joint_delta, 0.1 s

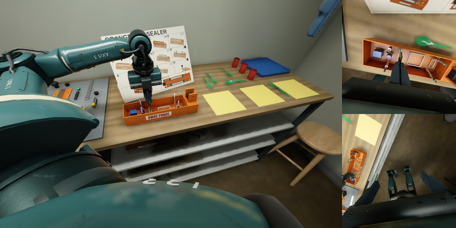R joints 149 14 -118 76 -34 98 -129, 411 -65 384, 0 0 -100, 0 -100 0, 110. L joints 79 76 -72 116 -89 97 89, 383 354 96, -1 0 -100, 76 -65 0, 2. Torso joints 323. Base. Head 34 46. Camera 96 46 433, 57 39 -72, 57 -82 0

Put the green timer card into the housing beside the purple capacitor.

L470504486505475462499499 B500500500
